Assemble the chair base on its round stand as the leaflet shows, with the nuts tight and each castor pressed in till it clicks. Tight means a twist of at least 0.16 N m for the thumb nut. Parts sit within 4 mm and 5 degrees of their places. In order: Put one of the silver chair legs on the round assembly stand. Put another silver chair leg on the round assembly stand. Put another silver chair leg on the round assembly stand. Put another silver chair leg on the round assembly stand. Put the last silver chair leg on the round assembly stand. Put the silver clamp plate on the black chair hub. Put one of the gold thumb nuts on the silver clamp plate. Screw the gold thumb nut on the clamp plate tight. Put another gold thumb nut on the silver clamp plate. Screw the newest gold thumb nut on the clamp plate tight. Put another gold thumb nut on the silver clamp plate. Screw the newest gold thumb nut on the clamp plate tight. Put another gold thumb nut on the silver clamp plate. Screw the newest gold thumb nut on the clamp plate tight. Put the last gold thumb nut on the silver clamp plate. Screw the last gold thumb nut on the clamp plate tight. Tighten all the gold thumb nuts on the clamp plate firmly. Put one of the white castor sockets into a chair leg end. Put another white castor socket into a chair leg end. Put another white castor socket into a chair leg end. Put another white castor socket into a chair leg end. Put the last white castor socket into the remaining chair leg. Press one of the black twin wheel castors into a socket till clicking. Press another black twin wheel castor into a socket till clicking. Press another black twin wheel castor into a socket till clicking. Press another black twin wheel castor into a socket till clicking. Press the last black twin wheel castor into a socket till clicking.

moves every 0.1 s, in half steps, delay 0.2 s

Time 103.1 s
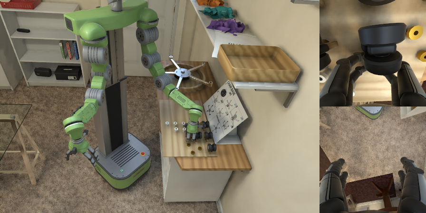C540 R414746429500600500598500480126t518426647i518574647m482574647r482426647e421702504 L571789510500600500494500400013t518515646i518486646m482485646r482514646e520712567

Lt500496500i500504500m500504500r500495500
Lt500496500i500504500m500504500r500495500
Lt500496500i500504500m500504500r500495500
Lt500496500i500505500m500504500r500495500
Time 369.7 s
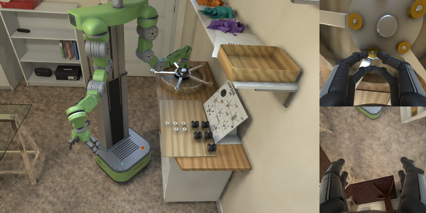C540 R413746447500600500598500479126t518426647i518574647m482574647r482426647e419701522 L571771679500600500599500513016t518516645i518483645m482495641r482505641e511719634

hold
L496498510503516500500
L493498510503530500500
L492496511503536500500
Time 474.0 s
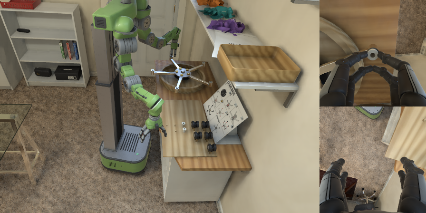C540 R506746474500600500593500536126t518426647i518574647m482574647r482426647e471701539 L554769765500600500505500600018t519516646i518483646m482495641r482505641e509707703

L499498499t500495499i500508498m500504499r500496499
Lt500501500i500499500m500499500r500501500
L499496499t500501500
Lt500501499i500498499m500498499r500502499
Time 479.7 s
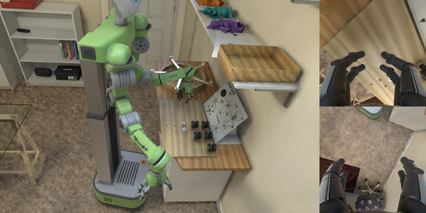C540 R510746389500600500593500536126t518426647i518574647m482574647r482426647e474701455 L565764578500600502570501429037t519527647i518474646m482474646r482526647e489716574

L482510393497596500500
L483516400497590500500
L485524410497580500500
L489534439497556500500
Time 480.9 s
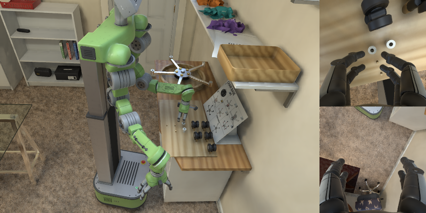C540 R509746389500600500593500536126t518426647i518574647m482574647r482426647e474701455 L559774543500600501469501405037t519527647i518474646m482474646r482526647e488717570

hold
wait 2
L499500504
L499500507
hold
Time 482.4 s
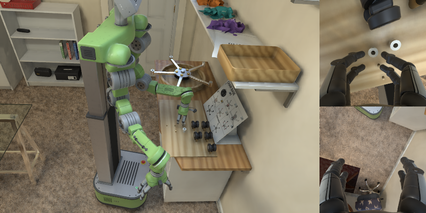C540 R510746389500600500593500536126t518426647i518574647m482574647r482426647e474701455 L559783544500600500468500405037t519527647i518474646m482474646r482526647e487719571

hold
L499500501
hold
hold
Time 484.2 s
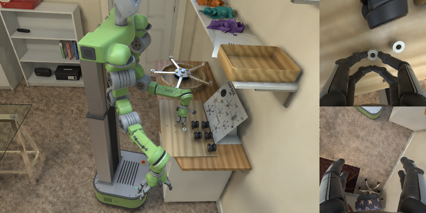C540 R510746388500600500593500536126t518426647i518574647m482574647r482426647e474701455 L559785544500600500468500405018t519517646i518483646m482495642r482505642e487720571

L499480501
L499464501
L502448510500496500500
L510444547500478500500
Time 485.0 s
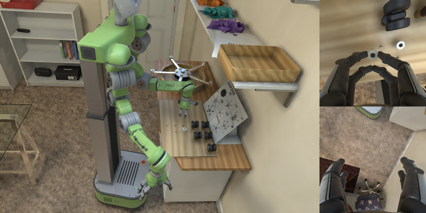C540 R509746388500600500593500536126t518426647i518574647m482574647r482426647e474701455 L562770556500600500489500401018t519517646i518483646m482495642r482505642e487716573

L506476629503440500500
L496476627503442500500
L486476629503442500500
L473476628501440501500
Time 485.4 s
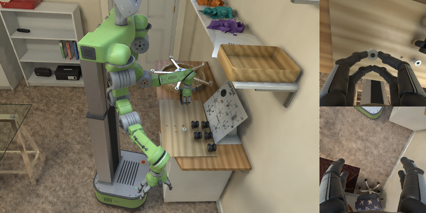C540 R510746389500600500593500536126t518426647i518574647m482574647r482426647e474701455 L565765583500600499533499406018t519517646i518483646m482495642r482505642e489714575

L463478623501440501500
L458478618503444500500
L456484608504448501500
L466502581503462503500
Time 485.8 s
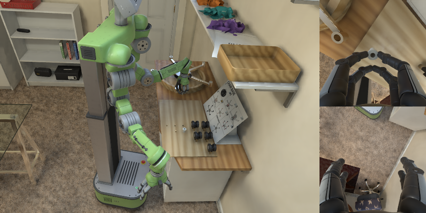C540 R510746389500600500593500536126t518426647i518574647m482574647r482426647e474701455 L559760610501600499570499429018t519517646i518483646m482495642r482505642e490713579

L478518551501476501500
L489516526501488501500
L496506510
hold
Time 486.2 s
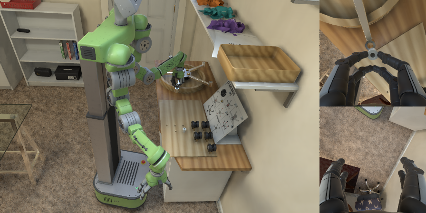C540 R510746389500600500593500536126t518426647i518574647m482574647r482426647e474701455 L553761625500600499586500449018t519516646i518483646m482495642r482505642e491713582

hold
L497498500
hold
hold
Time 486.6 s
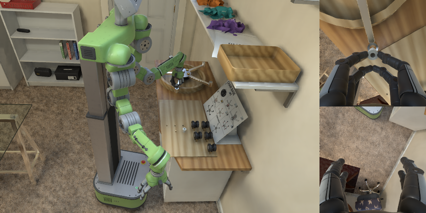C540 R510746389500600500593500536126t518426647i518574647m482574647r482426647e474701455 L552761626500600500586500449018t519517646i518483646m482495642r482505642e491713582

L500506503
L501510504
hold
L497502503500500497500
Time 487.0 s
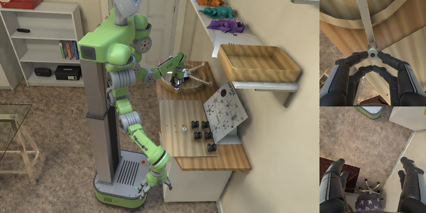C540 R510746389500600500593500536126t518426647i518574647m482574647r482426647e474701455 L553762626499600500586501449018t519517646i518483646m482495642r482505642e491714582

L497502503
hold
hold
hold
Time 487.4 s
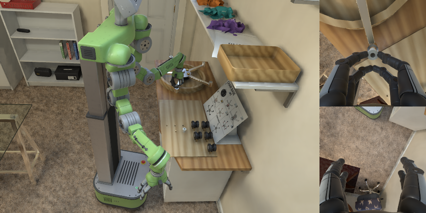C540 R510746389500600500593500536126t518426647i518574647m482574647r482426647e474701455 L553763627501600500586500449018t519517646i518483646m482495642r482505642e491714582

L500502500
L500504500
L500504500501500501500
L499506499506500500500
L496506499507500493500
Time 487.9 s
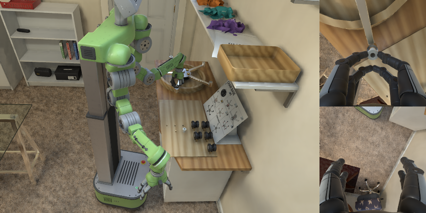C540 R510746389500600500593500536126t518426647i518574647m482574647r482426647e474701455 L553764627500600501586500449018t519517646i518483646m482495642r482505642e491715582

L492506500504500487500
L492502503491500489500
L496502507482500496500
L504498510483500509500
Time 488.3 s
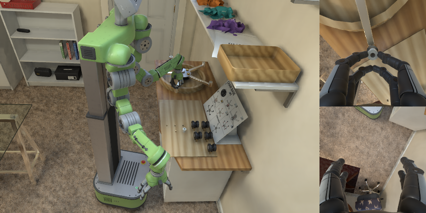C540 R509746389500600500593500536126t518426647i518574647m482574647r482426647e474701455 L552765626506600501586495449018t519517646i518483646m482495642r482505642e488716580

L509498506489500520500
L508498500503500520500
L504500493516500515500
L498502490521500504500
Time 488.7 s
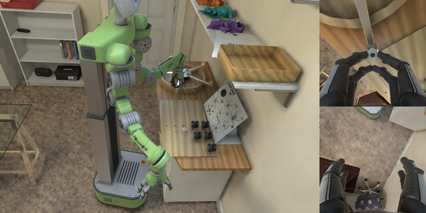C540 R510746389500600500593500536126t518426647i518574647m482574647r482426647e474701455 L554765627496600494586501449018t519517646i518483646m482495642r482505642e495713585

L491504492520502491500
L491502497505502483500
L492500503494500483500
L497500506490500493500
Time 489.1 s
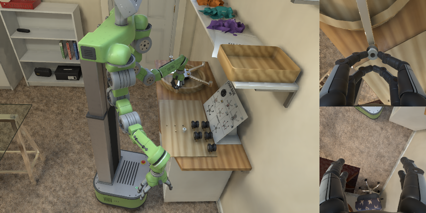C540 R509746388500600500593500536126t518426647i518574647m482574647r482426647e474701455 L553765626499600506586503449018t519516647i518483646m482495642r482505642e490716581

L501502504490500504500
hold
L499500501
hold
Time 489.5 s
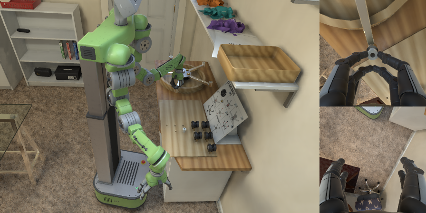C540 R510746389500600500593500536126t518426647i518574647m482574647r482426647e474701455 L553766627501600500586499449018t519516646i518483646m482495642r482505642e491715582

L497498500
hold
hold
hold
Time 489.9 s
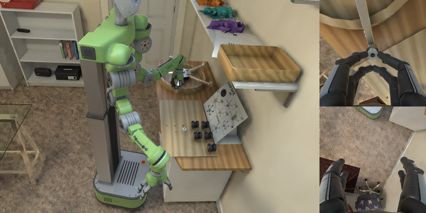C540 R509746389500600500593500536126t518426647i518574647m482574647r482426647e474701455 L553765627501600500586499449018t519516647i518483646m482495642r482505642e491715582

L499506501
L499514501
L499514501
L497510500t500480490i500527488r500485492
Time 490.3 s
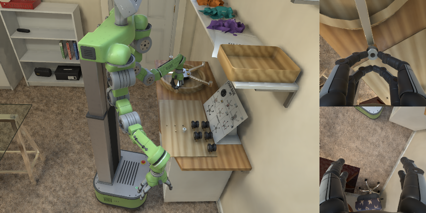C540 R510746389500600500593500536126t518426647i518574647m482574647r482426647e474701455 L553767627500600500586499449018t519516647i518483646m482495642r482505642e491716582

hold
L497504500
hold
hold
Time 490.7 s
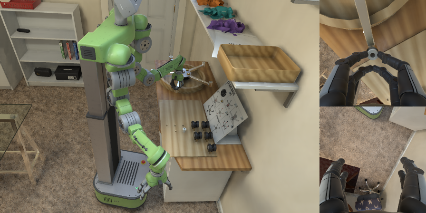C540 R509746389500600500593500536126t518426647i518574647m482574647r482426647e474701455 L553768627501600500586499449018t519516646i518483646m482495642r482505642e491716582

L499500501
hold
hold
hold
hold
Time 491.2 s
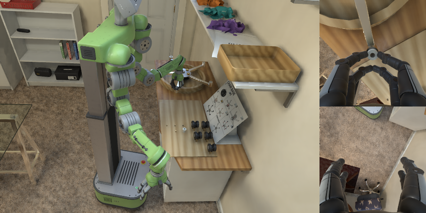C540 R510746389500600500593500536126t518426647i518574647m482574647r482426647e474701455 L553768627501600500586500449018t519516646i518482646m482495642r482505642e491716582

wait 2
Lm500514493r500486492
Lt500486494i500520493m500509495r500491495
Lt500496499i500506499m500501499r500499499
L497502500499500501500t500501500i500499500m500497500r500503500
Lt500501500i500499500m500496500r500503500
Lt500502499i500499499r500504500
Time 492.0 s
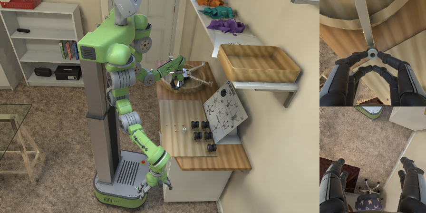C540 R510746389500600500593500536126t518426647i518574647m482574647r482426647e474701455 L553768627500600500586500449020t519517647i518481647m482493642r482507643e491716582

L499498501i500498499m500497500
L499492501t500506500i500494500m500491502r500510502
L499472499t500508500i500492500m500486503r500514503
L501460487500504500500t500506500i500494500m500486503r500514503
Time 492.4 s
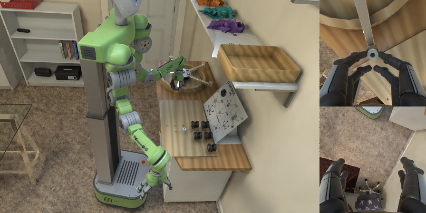C540 R510746389500600500593500536126t518426647i518574647m482574647r482426647e474701455 L553768627500600499586500449026t519520646i518478646m482489643r482511643e492716583

L516472452500520500500t500503500i500498500m500490502r500510502
L530490415500536500500
L536500395500544500500m500498501
L534504391500546500500m500499501r500501501
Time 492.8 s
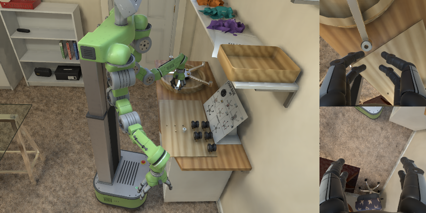C540 R510746389500600500593500536126t518426647i518574647m482574647r482426647e474701455 L558762614500600500575500434037t519526646i518473646m482475646r482525646e491714580

L530506389499544499500
L523506388497544500500
L517506388497546500500
L514504385497546500500
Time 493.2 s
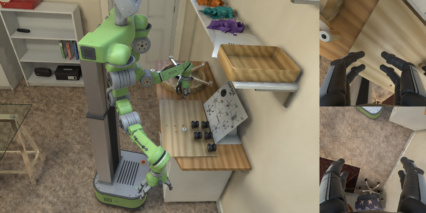C540 R510746389500600500593500536126t518426647i518574647m482574647r482426647e474701455 L564763592499600501553501415037t519527646i518474646m482474646r482526647e490714576

L509504385497546500500
L503504385497546497500
L494506386497546497500
L487506387497546500500
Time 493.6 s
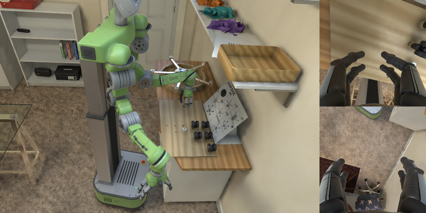C540 R510746389500600500593500536126t518426647i518574647m482574647r482426647e474701455 L566765567500600501520501402037t519527646i518474646m482474647r482526647e491715573

L480506388497544500500
L478508391497542500500
L478516400497540500500
L479524415497534500500
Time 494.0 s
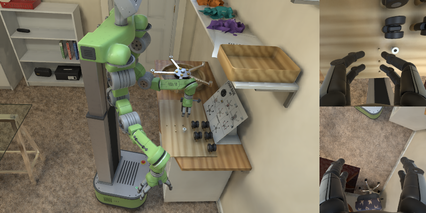C540 R510746389500600500593500536126t518426647i518574647m482574647r482426647e474701455 L563766542500600501487501401037t519527646i518474646m482474647r482526647e492715569

L487534445497522500500
L494536475497510500500
L497524494
hold
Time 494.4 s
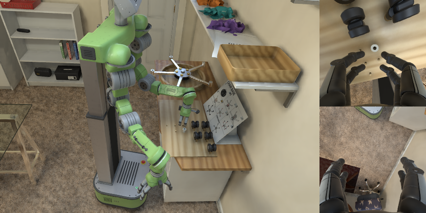C540 R510746388500600500593500536126t518426647i518574647m482574647r482426647e474701455 L560773529499600501469501405037t519527646i518474646m482474647r482526647e493717566

L499500501
L499500501
hold
hold
L499516501
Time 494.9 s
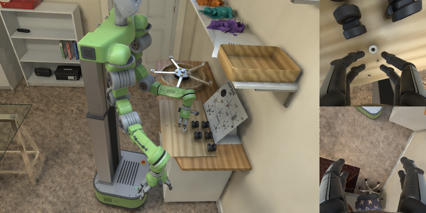C540 R509746389500600500593500536126t518426647i518574647m482574647r482426647e474701455 L560774529500600500469500405037t519527646i518474646m482474647r482526647e493717566

L497532500499502499500
L497536500
L497534503
L497530503
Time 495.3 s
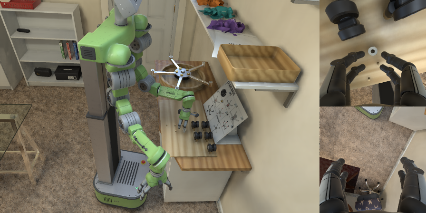C540 R510746388500600500593500536126t518426647i518574647m482574647r482426647e474701455 L560780529500600500468500405037t519527646i518474646m482474647r482526647e492719567

L499522501
L499512501
hold
hold
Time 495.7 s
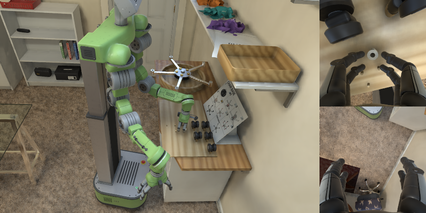C540 R510746388500600500593500536126t518426647i518574647m482574647r482426647e474701455 L560785529500600500469500405037t519527646i518474646m482474647r482526647e492720567

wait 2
L499500501t500496500i500505500m500505500r500494500
Lt500490500i500510500m500511500r500488500
Lt500489500i500511500m500512500r500488500
Lt500489501i500511501m500510500r500494500
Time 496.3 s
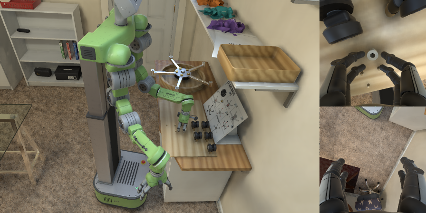C540 R510746389500600500593500536126t518426647i518574647m482574647r482426647e474701455 L560785529500600500469500405029t519523646i518477646m482478647r482522647e492720567

Lt500501500i500499500m500505500r500495500
Lt500497498i500507497m500505498r500494498
Lt500489495i500518492m500513494r500484493
L500500503t500481492i500527488m500522488r500476487
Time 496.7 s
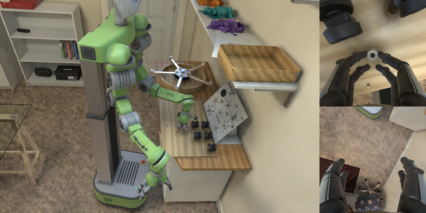C540 R509746388500600500593500536126t518426647i518574647m482574647r482426647e474701455 L560785529500600500468500405021t519518647i518482647m482488646r482512646e492720567

Lt500480491i500527487m500521488r500479488
Lt500479491i500528487m500518490r500482490
Lt500480491
hold
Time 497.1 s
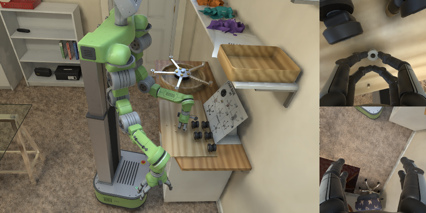C540 R510746388500600500593500536126t518426647i518574647m482574647r482426647e474701455 L560785529500600500469500405018t519517646i518483646m482494643r482505642e492720567

Lr500483491
L499498501
L499494501501500501500
L499490501
L499486501
L499472501
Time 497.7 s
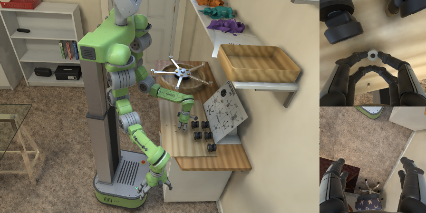C540 R510746389500600500593500536126t518426647i518574647m482574647r482426647e474701455 L560784529500600500469500405018t519517646i518483646m482494643r482505643e493720566

L499454501
L499430504500498500500
L500402511
L505402538500488500500
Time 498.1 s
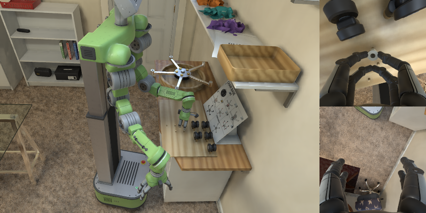C540 R510746388500600500593500536126t518426647i518574647m482574647r482426647e474701455 L560774529500600500469500405018t519517646i518483646m482494643r482505643e493717566

L511426578501474501500
L515456607501464501500
L517482623501458501500
L514496629501456501500
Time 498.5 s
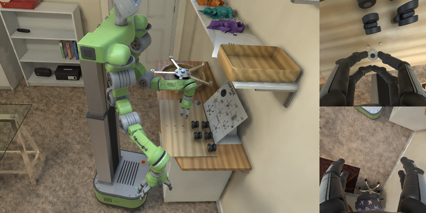C540 R509746388500600500593500536126t518426647i518574647m482574647r482426647e474701455 L562758543500600500485500401018t519517646i518483646m482494643r482505643e491712570

L510500630501456501500
L503498629503454500500
L497498629503454500500
L492500629503454500500
